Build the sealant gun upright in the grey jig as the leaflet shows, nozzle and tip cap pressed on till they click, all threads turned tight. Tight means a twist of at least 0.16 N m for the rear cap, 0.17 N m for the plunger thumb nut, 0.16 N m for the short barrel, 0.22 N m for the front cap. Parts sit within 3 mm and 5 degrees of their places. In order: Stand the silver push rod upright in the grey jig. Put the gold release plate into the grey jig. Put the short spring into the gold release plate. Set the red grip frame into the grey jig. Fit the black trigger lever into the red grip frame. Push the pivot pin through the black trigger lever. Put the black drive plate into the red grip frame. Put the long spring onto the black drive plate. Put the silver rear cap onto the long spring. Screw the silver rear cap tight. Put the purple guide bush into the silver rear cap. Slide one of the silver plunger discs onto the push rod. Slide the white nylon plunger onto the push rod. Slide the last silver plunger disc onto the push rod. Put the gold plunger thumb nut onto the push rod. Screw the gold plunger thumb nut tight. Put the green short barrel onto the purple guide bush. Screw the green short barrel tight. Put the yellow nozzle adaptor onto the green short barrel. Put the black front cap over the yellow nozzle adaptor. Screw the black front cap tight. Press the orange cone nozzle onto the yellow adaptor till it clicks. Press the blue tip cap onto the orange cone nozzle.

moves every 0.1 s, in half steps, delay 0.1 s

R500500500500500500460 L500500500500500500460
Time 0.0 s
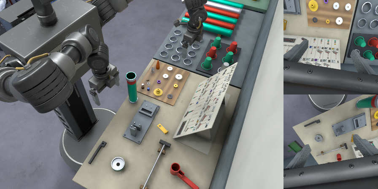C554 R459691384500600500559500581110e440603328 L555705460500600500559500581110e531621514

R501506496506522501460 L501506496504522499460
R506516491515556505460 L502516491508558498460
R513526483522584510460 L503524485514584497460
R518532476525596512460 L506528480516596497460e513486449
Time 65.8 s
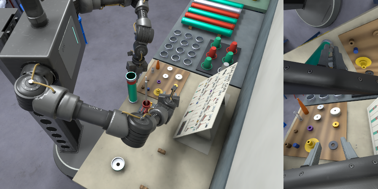C554 R533766437517557580598500479050e489688341 L479759453478592467590532529011e492672530

L431480460439482540500
L439482459438478538500
L449486457440474538500
L455488456440470538500
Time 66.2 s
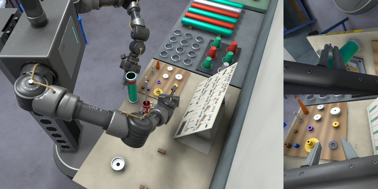C554 R533766437517557580598500479050e489688341 L465755444463557427572568517011e473689550

L465492454444464535500
L475496454446458535500
L483500452449454532500e411594503
L491502453451450532500e408596489
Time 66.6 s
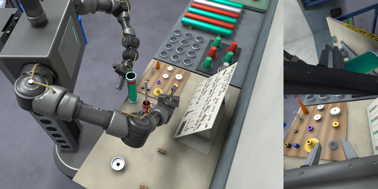C554 R533766437517557580598500479050e489688341 L460753435474522406553585505011e461702553

L499504453455444531500e402598478
L508508456461440532500e393600464
L516512456467438531500
L525512459473436530500
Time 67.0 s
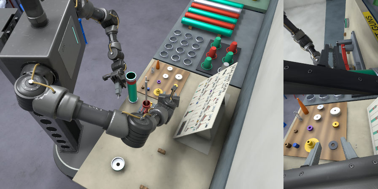C554 R533766437517557580598500479050e489688341 L461754425515489402532595494011e437726547

L533516459477432529500
L540518462483430528500
L546518465491430528500
L549518468497432527500
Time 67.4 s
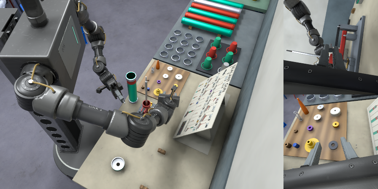C554 R533766437517557580598500479050e489688341 L468756418554483418519598492011e420738534

L550518474503438526500e425544384
L545516479505448524500
L532510486505462517500
L521508492504474511500
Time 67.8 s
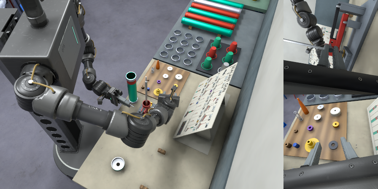C554 R533766437517557580598500479050e489688341 L478759414583495445504600498011e405747513

L511504494503486507500
L507502497501492504500
L504500497500496502500
hold
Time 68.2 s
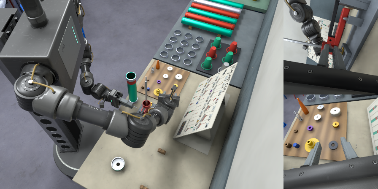C554 R533766437517557580598500479050e489688341 L480760413589500454500600500011e401749504

hold
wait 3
L500502500
hold
hold
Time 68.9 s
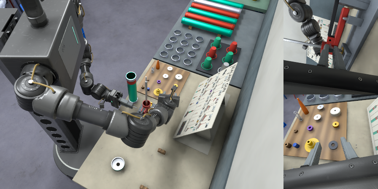C554 R533766437517557580598500479050e489688341 L480760413589500454500600500011e401749503

hold
L520498488
L539496478
L539496478
L526498485500500502500
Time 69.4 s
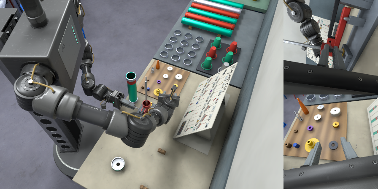C554 R533766437517557580598500479050e489688341 L484760411589500454500600500011e404749501

L515500491
L509498496
hold
hold
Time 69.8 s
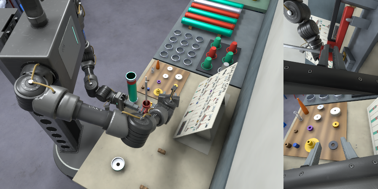C554 R533766437517557580598500479050e489688341 L488760408589501454499600500011e406750498

L500500500
hold
hold
L507500497
L515500491
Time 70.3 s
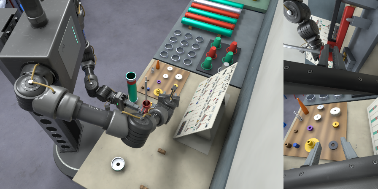C554 R533766437517557580598500479050e489688341 L488760408589501454499600500011e406750498

L519500490
L517500491
hold
hold
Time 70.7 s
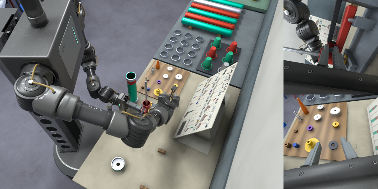C554 R533766437517557580598500479050e489688341 L492760406589501454499600500011e408750496

L500500500
hold
hold
R504524511
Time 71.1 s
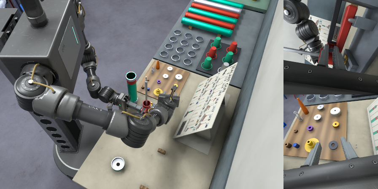C554 R533766437517557580598500479050e489688341 L492760406589501454499600500011e409750496

R506548523
R506556529
R507546525
R503526514
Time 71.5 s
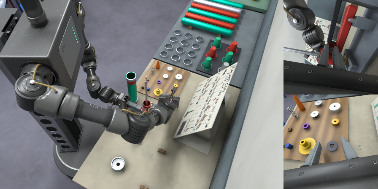C554 R534775441517557580598500479050e488694348 L492760406589501454499600500011e409750496

R501510504
hold
R500500500500500500474 L500500500500500500510
L500500500500500500506
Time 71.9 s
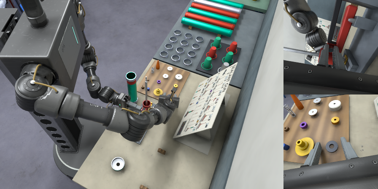C554 R534777442517557580598500479050e487697351 L492760406589501454499600500011e409750496

hold
hold
hold
hold
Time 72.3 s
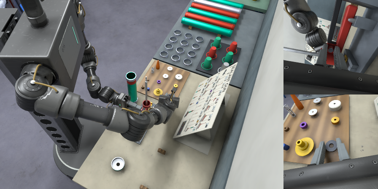C554 R534777442517557580598500479029e487697351 L492760406589501454499600500017e409750496

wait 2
R500470498 L476498513e489498514
R497436496500496500500 L449496522e471498528
R489400494500488500500 L428478516e454496525
R476384490500478500500 L421456503502500498519e447496510
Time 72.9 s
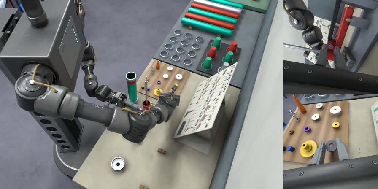C554 R534769442516557581598500481029e489692348 L485759409589502454499600500017e406750499

R471370485500474500500 L421450501507500495500e447494510
R466368480500474502500 L425458512516500487500e454494523
R461370479500474502500 L431472546537504468500
R459372477500472500500e503394463 L435482578560506450500
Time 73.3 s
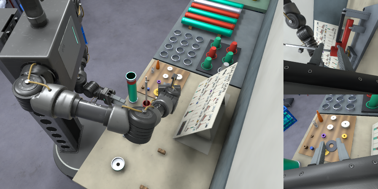C554 R528743439503557582600500497029e493672339 L470750411588500453505599509036e396748502

R455372476500472500500 L441486597574506439500
R450372475500472500500 L450478601577506434500
R447376467500472502500 L464468597576504430500
R442378464500470502500 L481456589574504429500
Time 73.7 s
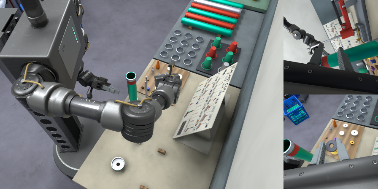C554 R519718433488557581599499515029e492652330 L458746430584489446544572553036e394743524

R435386460500466502500 L501446579572502427500e553446604
R428398455500462500500 L518436570567500424500e565440595
R426428453498462500500 L532428561562500421500e570438586
R428458455500462502500 L541422553560498419500e568432581
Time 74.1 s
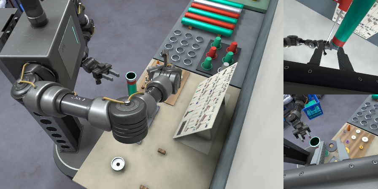C554 R505696425470557576593499538029e487635323 L458735445574478437566510574036e403732547

R444486464500470502500 L546418548557496416500
R467500478500480502500 L547418544555492416500
R484506489 L545422544553488414500
L542424547550484411500
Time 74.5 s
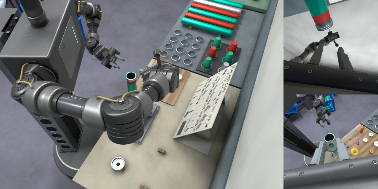C554 R496693418456557569584500554029e484629320 L469716456559465427544438565036e418714565

L536436550546482412500
L535448554546478412500
L531470555548472411500
L529490556550470413500e512442528
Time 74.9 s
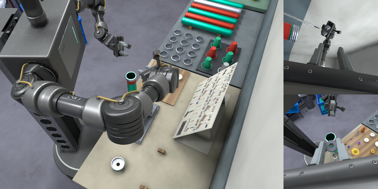C554 R495693418456557569584500554029e484630320 L475706466547459422495410544036e422703572

L526518550556470420500
L529540543561472427500
L528564531566478440500
L531580525572482451500
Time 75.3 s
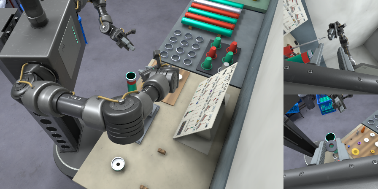C554 R495693418456557569584500554029e484630320 L480711476543469415442419500036e424692577

L530594519576486463500
L528600519577492469500
L523602524577498475500
L520602531577502479500
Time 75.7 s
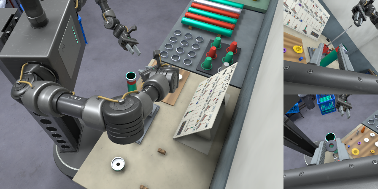C554 R495693418456557569584500554029e484630320 L487733480546509412424452456036e425683580

L514596540578506481500
L511592549578510483500
L506578552570512484500
L505564548559512487500
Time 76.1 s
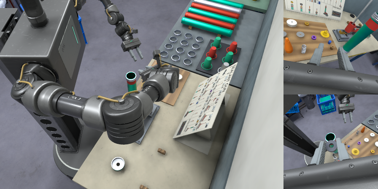C554 R495693418456557569584500554029e484630320 L489750488545543422418485444036e426680581

L502536530535506493500
L500514512
hold
hold
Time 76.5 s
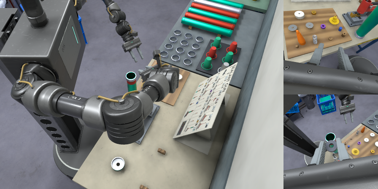C554 R495693418456557569584500554029e484630320 L489756494545557431416500446036e427678581

hold
hold
L500498498
L502498498
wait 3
R508502488
R514508477
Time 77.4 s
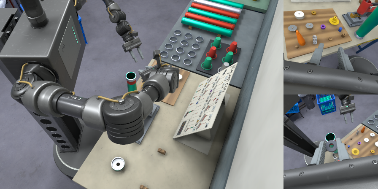C554 R495693418456557569584500554029e484630320 L490756493544557431416500446036e427678581

R514512475
R509518484
R505538493
R500558500
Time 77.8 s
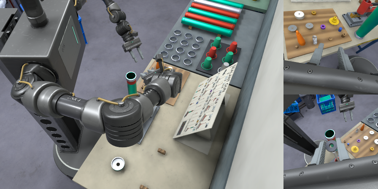C554 R498695414456557569584500554029e484631318 L490756493544557431416500446036e427678581

R498558500
R500538500
R500518500
R500506500
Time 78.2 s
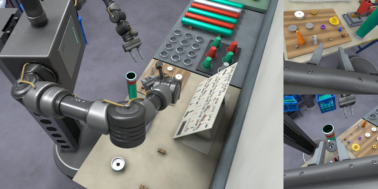C554 R498706414456557569584500554029e486636320 L490756493544557431416500446036e427678581

hold
hold
R500534500
R500568500
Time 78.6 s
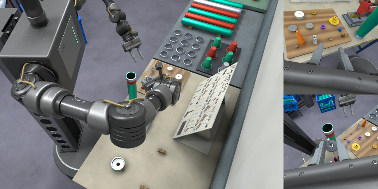C554 R498707414456557569584500554029e486638320 L490756493544557431416500446036e427678581

R500598500e518552519
R500608500e518560521
R500614498e516578517
R500612500e512586518
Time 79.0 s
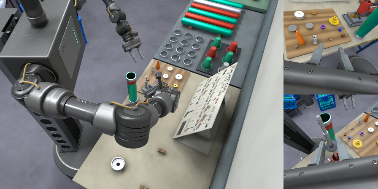C554 R498727414455557569584500554029e490651325 L490756493544557431416500446036e427678581

R500602498
R498590500
R498568500
R500546500500500498510
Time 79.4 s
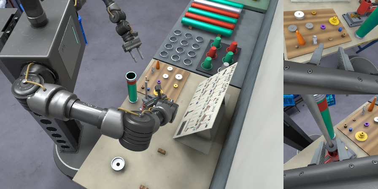C554 R498745414455557569584500554029e491662328 L490756493544557431416500446036e427678581

R500520500500500498509
hold
R500500500
hold
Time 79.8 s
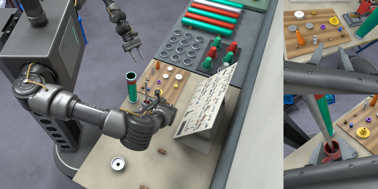C554 R498751414456557569584500554038e491666330 L490756493544557431416500446036e427678581

hold
R512484479 L529496501
R521470459 L559494501
R507476442507508505500 L577498499e544516483
R479496433516516509540 L577504497
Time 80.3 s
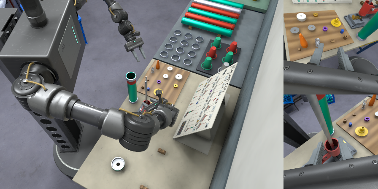C554 R500747409456557569585500553038e489663324 L497755494545557431416500446036e432680579

R455510413523524512540 L554510494
R441512395525530512540 L529510492502500500500
R433512387520532510540e387542367 L509508494
R433512387516532509526
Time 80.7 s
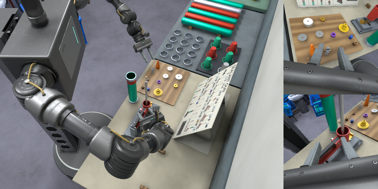C554 R493749394464545582592500540059e478669306 L507757493544557431416500446036e436683577

R437512386511534506500
R439514385507534505500
R437518384501534504500
R437522386497534505500e371494433
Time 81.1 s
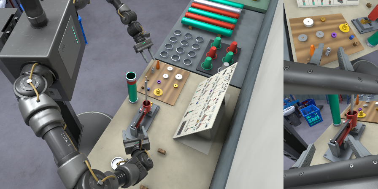C554 R481751370484536592599501517085e453673283 L507758493544557431416500446036e437683576

R437530386490534502500
R440540387484534501500
R447552402476530501500e405486471
R457556425471524499500
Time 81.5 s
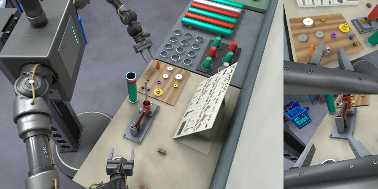C554 R468757347505542591600503493085e428671271 L507757493544557431416500446036e437683577

R473548454473516499500
R485534476482510499500
R496518491490504500500
hold
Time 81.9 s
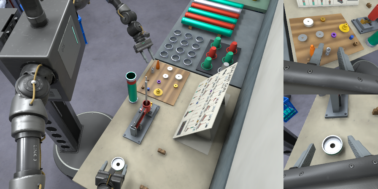C554 R462767335517557581598500479085e418670269 L507757493544558431416500446036e437683577

R500500500
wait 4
L500500502
hold
hold
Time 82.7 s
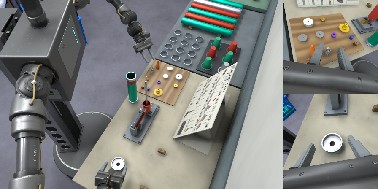C554 R462767335517557580598500479085e418670269 L507757493544557431416500446036e437683577

hold
L506526491
L514548479
L515558475
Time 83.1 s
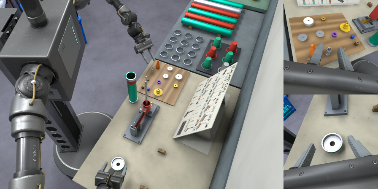C554 R462767335517557580598500479085e418670269 L508761492544558431416500446036e437684576

L514546479
L506528487
L501510496500500500500
hold
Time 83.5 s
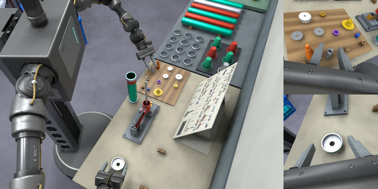C554 R462767335517557580598500479085e418670269 L510769488544557431416500446036e441692571

L500498502500500500476
hold
L500500500
hold
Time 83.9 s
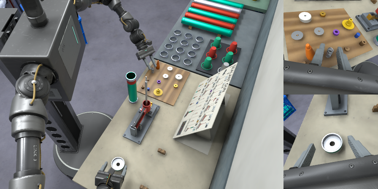C554 R462767335517557580598500479085e418670269 L510769488544557431416500446024e441692571

hold
L500500500
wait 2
L500472500
L499444496500502500500
L498420480500508500500
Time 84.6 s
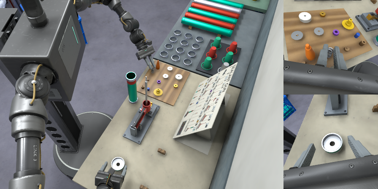C554 R462767335517557580598500479085e418670269 L510765488544557431416500446015e441689573

L496412460500514500500
L497402440500520500500
L494398428500524500500
L493396420500528500500
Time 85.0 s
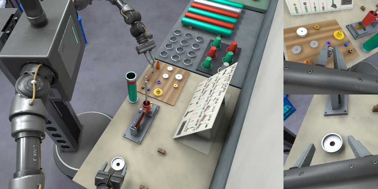C554 R462767335517557580598500479085e418670269 L510750481539558428412500453015e443684574

L492398418500528500500e563472476
L492398418500530502500e572466470
L492400416500530502500
L491402412498532500500
